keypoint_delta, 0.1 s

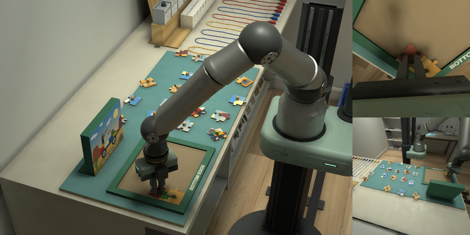R -63 1077 1040, 0 100 0, 90 0 43, 11. Camera 1115, -1 62 79, 100 1 0

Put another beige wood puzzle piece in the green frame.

R500501500489500495512500506
